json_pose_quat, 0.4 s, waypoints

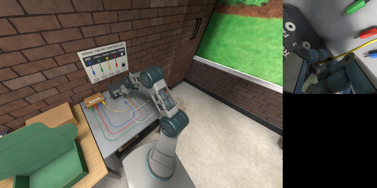R 705 22 58, 47 12 -88, -42 90 -10, 6, tips 0 -21 159, -16 0 125, 0 4 151, 23 0 96. Base. Camera 14 131 738, 64 -27 -72, -39 -92 0
{"arm": {"position": [0.705, 0.022, 0.058], "rotation": [0.249, -0.221, 0.943, 0.006], "gripper": 0.006, "thumb": [0.000, -0.021, 0.159], "index": [-0.016, 0.000, 0.125], "middle": [0.000, 0.004, 0.151], "ring": [0.023, 0.000, 0.096]}, "base": [0.000, 0.000, 0.000]}

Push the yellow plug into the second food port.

{"arm": {"position": [0.707, 0.023, 0.058], "rotation": [0.252, -0.223, 0.942, 0.005], "gripper": 0.033, "thumb": [0.000, -0.039, 0.157], "index": [-0.019, 0.000, 0.121], "middle": [0.000, 0.012, 0.158], "ring": [0.024, 0.000, 0.098]}}
